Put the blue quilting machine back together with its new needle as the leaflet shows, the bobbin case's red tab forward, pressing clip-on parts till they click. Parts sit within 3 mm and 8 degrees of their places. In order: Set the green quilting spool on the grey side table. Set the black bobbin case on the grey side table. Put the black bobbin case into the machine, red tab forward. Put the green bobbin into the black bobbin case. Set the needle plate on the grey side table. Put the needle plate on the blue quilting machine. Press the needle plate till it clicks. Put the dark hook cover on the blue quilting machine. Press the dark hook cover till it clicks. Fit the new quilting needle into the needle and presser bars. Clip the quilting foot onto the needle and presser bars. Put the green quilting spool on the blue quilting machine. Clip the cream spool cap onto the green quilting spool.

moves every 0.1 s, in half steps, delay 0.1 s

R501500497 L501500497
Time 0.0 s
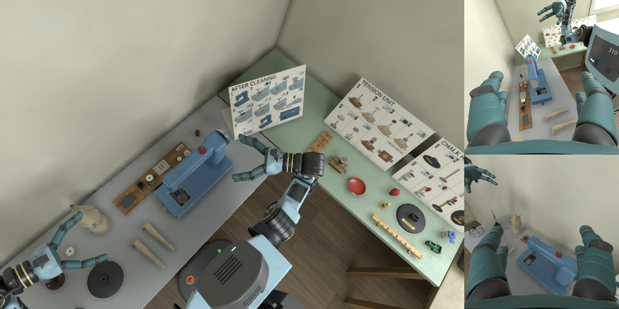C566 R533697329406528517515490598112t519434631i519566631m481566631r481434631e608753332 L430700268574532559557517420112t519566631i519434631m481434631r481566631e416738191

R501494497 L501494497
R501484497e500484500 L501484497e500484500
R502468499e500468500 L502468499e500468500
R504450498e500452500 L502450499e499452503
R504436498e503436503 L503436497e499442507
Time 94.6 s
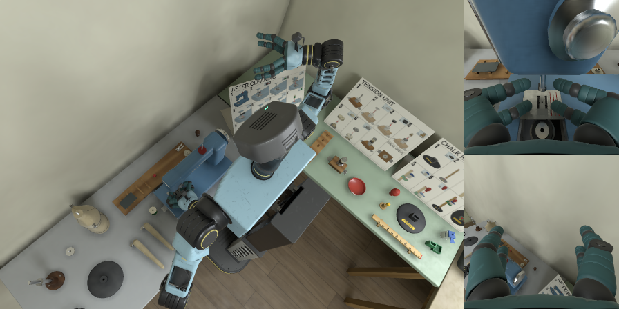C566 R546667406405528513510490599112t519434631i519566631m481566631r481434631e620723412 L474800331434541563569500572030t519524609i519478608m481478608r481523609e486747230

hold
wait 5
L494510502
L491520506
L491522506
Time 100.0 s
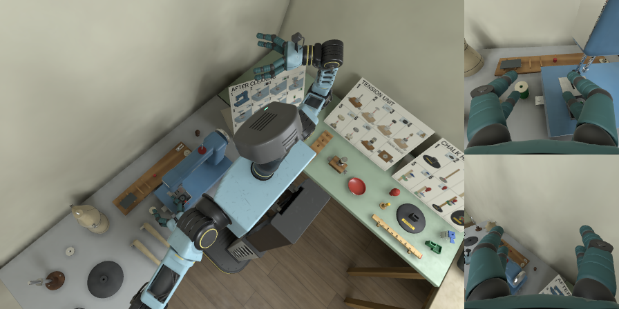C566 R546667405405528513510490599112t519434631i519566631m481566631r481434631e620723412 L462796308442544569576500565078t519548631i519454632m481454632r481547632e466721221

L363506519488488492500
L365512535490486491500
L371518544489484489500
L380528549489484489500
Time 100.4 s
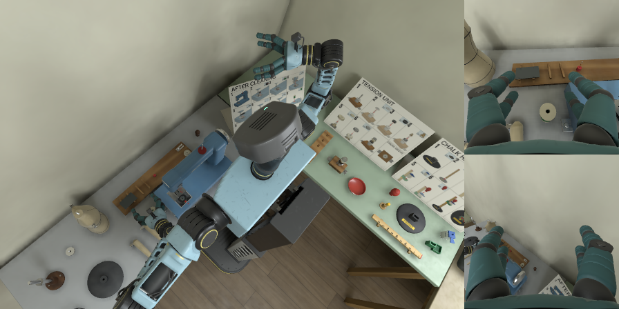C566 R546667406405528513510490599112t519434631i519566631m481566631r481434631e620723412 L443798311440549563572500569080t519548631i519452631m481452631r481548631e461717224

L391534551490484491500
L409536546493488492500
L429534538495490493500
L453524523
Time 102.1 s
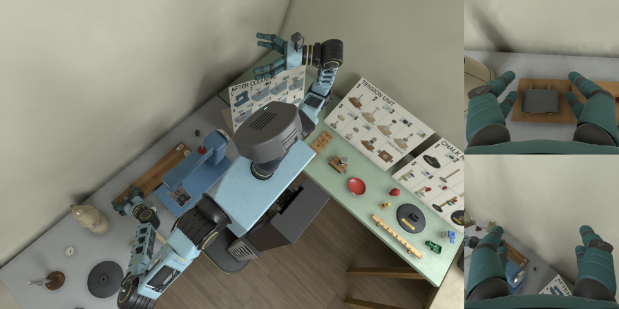C566 R546667406405528513510490599112t519434631i519566631m481566631r481434631e620723412 L421807321438557553565500576080t519548631i519452631m481452631r481548631e461730230

L503528497
hold
L501508497
hold
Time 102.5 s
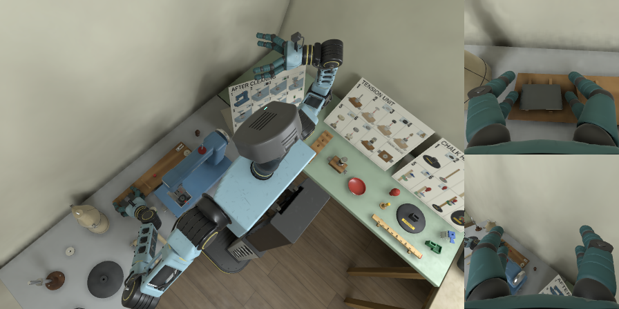C566 R546667406405528513510490599112t519434631i519566631m481566631r481434631e620723412 L421811321437558552564500577080t519548631i519452631m481452631r481548631e463733231

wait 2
Lt500494500i500505500m500505500r500495500
Lt500496500
Lt500485500i500523499m500523499r500477499
Lt500495500i500504500m500504500r500496500
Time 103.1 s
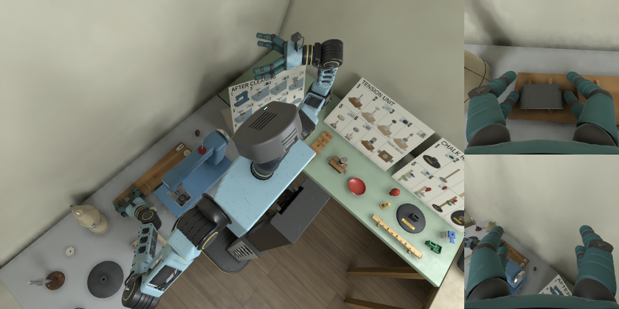C566 R546667406405528513510490599112t519434631i519566631m481566631r481434631e620723412 L421811321437558552564500577074t519545631i519455631m481455631r481545631e463733232

Lt500499500i500501500m500501500r500499500
Lt500501500i500496500m500503500r500497500
hold
L502492499m500505500r500495500
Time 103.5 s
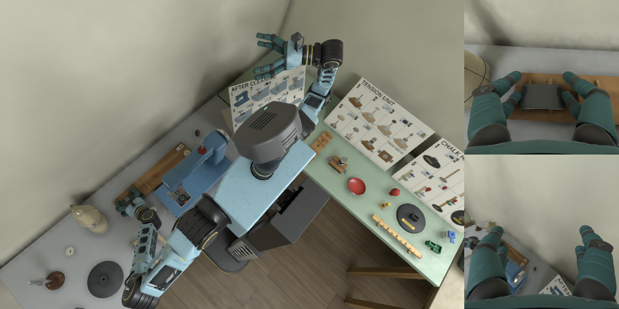C566 R546667406405528513510490599112t519434631i519566631m481566631r481434631e620723412 L421811321437558552564500577062t519539631i519461631m481458631r481542631e463733232

L502482499r500494500
L502464499m500506499r500494499
L500452500r500493499
L500458500m500507499r500493499
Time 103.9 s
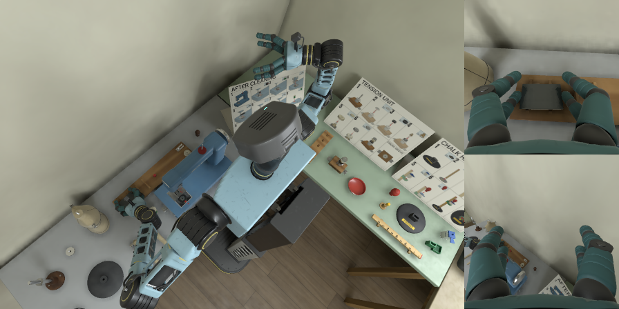C566 R546667406405528513510490599112t519434631i519566631m481566631r481434631e620723412 L421807321437558552564500577061t519539631i519461631m481459631r481541631e461730231

Lm500508499r500492499
hold
Lm500509500r500492500
L501498497r500491500
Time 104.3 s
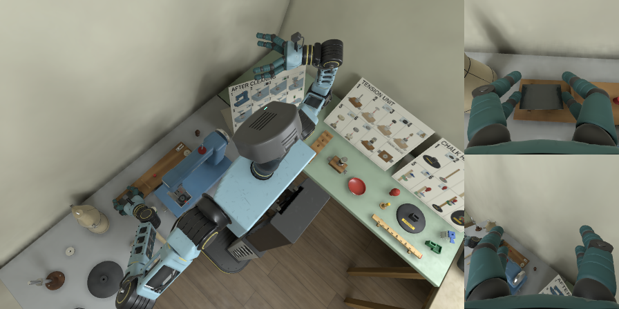C566 R546667406405528513510490599112t519434631i519566631m481566631r481434631e620723412 L421804321437558552564500577061t519539631i519461631m481459631r481541631e460728230

Lm500510500
L509496494r500490500
L519490488501502502500m500510500r500489500
L537484479501504502500m500511500
L554480469500506500500
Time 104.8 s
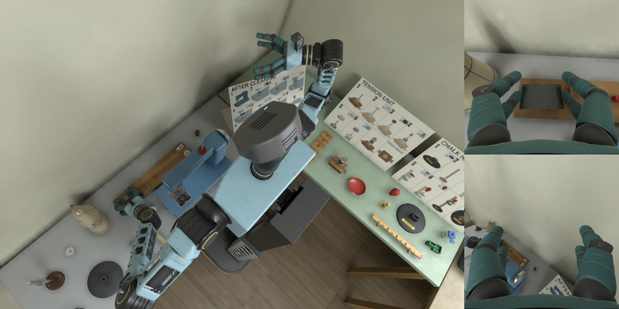C566 R546667406405528513510490599112t519434631i519566631m481566631r481434631e620723412 L423803320437557553565501576061t519539631i519461631m481459631r481541631e460726229

L567478464500508500500m500512499r500488499
L577476460500508500500m500512499
L583478460500508500500m500513499r500487499
L585480459502508499500
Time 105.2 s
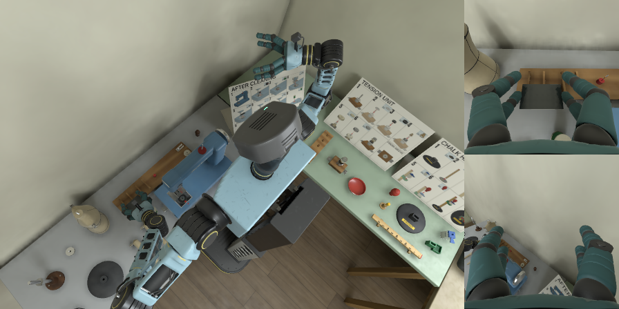C566 R546667406405528513510490599112t519434631i519566631m481566631r481434631e620723412 L435799314440557555568501573061t519539631i519461631m481459631r481541631e459718225

L588484462m500514499r500486499
L589488464503506501500
L591490469501506502500r500485499
L593490475m500515499
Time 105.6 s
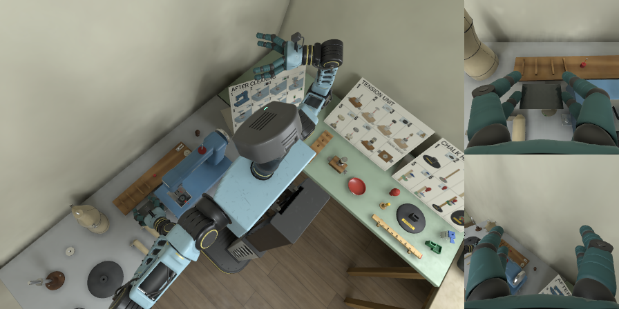C566 R546667406405528513510490599112t519434631i519566631m481566631r481434631e620723412 L447797309441557558570500571061t519539631i519461631m481459631r481541631e459715224

L595492485
L595492496m500516498r500484498
L595496511
L592498525m500517498r500483498
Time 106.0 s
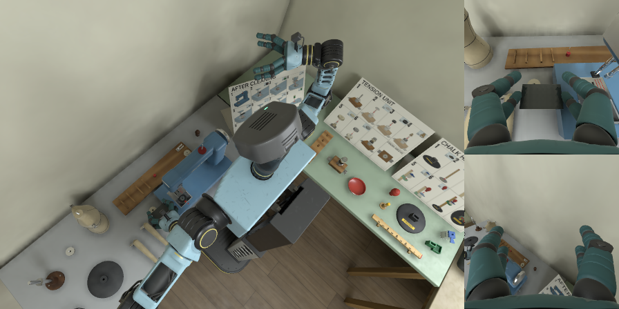C566 R546667405405528513510490599112t519434631i519566631m481566631r481434631e620723412 L464796307442557558571501570061t519539631i519461631m481459631r481540631e465719221

L585504539
L576508549502498499500
L566514555m500518498r500482498
L556516557e562576525
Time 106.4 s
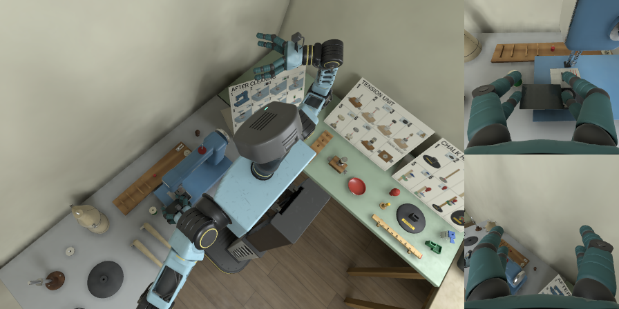C566 R546667405405528513510490599112t519434631i519566631m481566631r481434631e620723412 L475796312441556558571501571061t519539631i519461631m481460631r481540631e473729221

L544516551499498498500
L535514544499498498500m500519498r500481498
L524512531
L514508518
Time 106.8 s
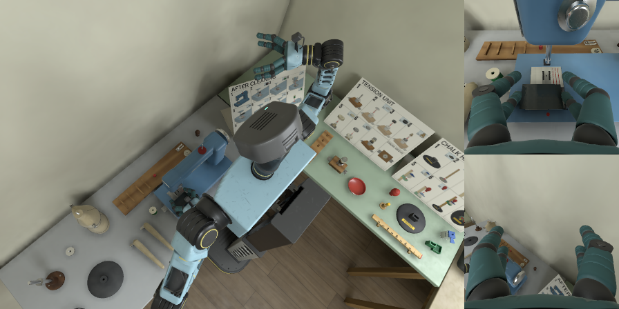C566 R546667406405528513510490599112t519434631i519566631m481566631r481434631e620723412 L482799321440557557569501572061t519539631i519461631m481460631r481540631e483740225

Lm500520497r500480497
hold
Lm500521497r500479497
hold
hold
